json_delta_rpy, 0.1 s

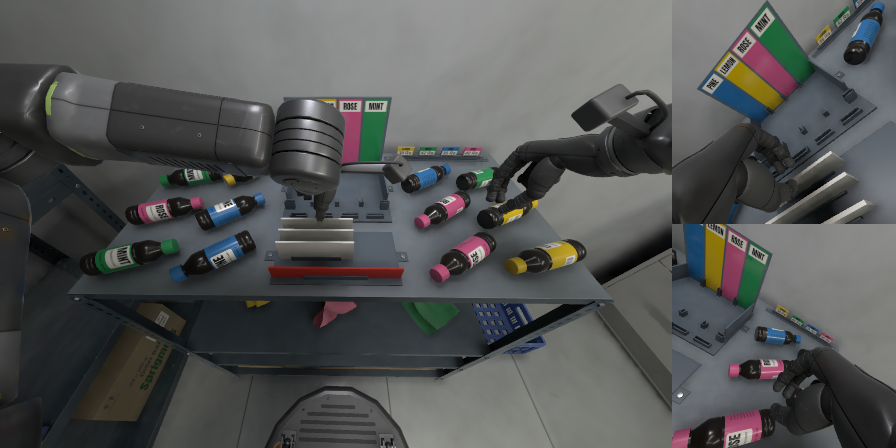R 432 -270 1034, 0 17 -99, 100 1 0, 13, tips 15 33 124, 24 60 126, 6 61 125, -10 40 66, -21 39 60. L 455 40 984, 3 10 -99, -100 -1 -4, 13, tips 15 -33 124, 23 -61 126, 6 -61 125, -10 -40 66, -21 -39 60. Base. Head 2 40. Camera 142 1 1289, 67 2 -74, 3 -100 0

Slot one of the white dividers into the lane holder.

{"left": {"position": {"x": 0.0, "y": 0.0, "z": -2.0}}}
